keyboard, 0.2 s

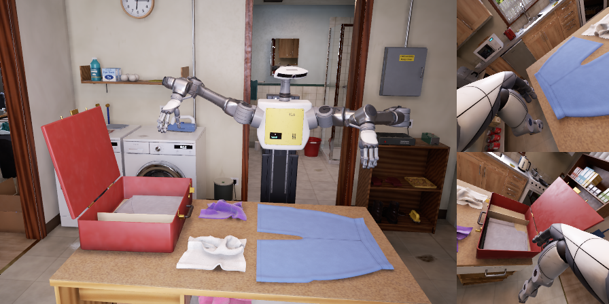R -286 376 1820, 2 100 -1, -57 1 -82, 104, tips 9 -10 133, 25 112 135, 7 113 135, -11 113 131. L 613 466 1530, 0 100 0, 8 0 100, 49, tips 13 -18 134, 25 -83 136, 7 -84 136, -11 -84 131. Base. Camera 729, 0 27 96, 100 -1 0

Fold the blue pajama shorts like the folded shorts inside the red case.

R> d25 r1 s20 k3 e1 l6
